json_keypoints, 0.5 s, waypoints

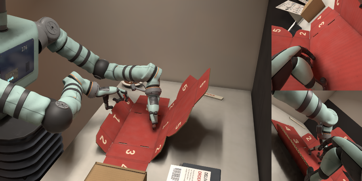R 407 184 870, 42 20 -89, 81 36 46, 35, tips 13 7 92, 13 73 95, 5 37 62. L 544 182 805, 2 -1 -100, -40 92 -2, 35, tips 11 -7 94, 13 -73 96, 5 -36 62. Base. Camera 783 -838 1467, -26 86 -44, 96 29 0
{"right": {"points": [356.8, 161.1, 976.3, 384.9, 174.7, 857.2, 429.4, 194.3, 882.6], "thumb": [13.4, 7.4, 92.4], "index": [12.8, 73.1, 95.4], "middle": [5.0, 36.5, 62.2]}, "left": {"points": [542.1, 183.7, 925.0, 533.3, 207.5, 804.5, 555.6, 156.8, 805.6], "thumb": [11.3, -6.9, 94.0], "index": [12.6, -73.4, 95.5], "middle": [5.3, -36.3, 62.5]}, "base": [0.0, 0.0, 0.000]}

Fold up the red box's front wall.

{"right": {"points": [419.7, 154.1, 979.2, 443.1, 166.5, 859.4, 484.8, 186.6, 880.4], "thumb": [11.5, 11.3, 95.0], "index": [12.7, 72.8, 95.1], "middle": [5.0, 36.5, 61.5]}, "left": {"points": [542.1, 185.2, 913.1, 532.2, 207.8, 792.3, 554.9, 156.7, 793.9], "thumb": [21.3, -5.8, 96.0], "index": [13.6, -72.4, 95.5], "middle": [5.3, -36.4, 62.8]}, "base": [0.1, 0.0, 0.000]}
